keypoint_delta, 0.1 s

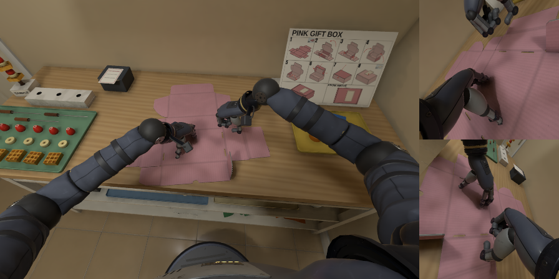R 62 532 432, 4 100 -2, -90 5 43, 5, tips 16 19 106, 20 35 72, 6 43 74, -10 40 66, -22 39 60. L -90 587 402, 1 100 2, -50 2 -86, 96, tips 14 9 124, 21 -99 126, 4 -105 124, -13 -102 122, -28 -101 104. Base. Head -8 54. Camera 602, 0 81 59, 100 0 0

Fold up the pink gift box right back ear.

R525516547504500498496500502t500500500i500500500m500500500r500500500l500500500 L498518502504495503489503478t501489502i500502500m500505501l500500500 B500500500
